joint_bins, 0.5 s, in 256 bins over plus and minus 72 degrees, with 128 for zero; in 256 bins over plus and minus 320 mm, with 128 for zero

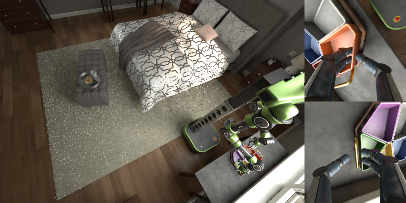R joints -7 -8 103 -25 -96 -86, 446 -192 817, 0 26 -97, -1 97 26, 26, tips 0 -22 145, 12 22 146, -12 21 147. L joints -20 -17 102 -9 -100 -26, 370 117 763, 25 -27 -93, -64 67 -37, 1, tips 0 8 143, 12 -10 147, -12 -10 147. Torso joints 699. Base. Camera 40 -1087 2152, -40 28 -87, 44 89 9

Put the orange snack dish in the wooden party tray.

128 128 128 128 128 128 54 128 128 128 128 128 128 128 128 128 129 127 136 128 122 126 45 128 134 129 128 124 128 128 125 128 128 128 128 128
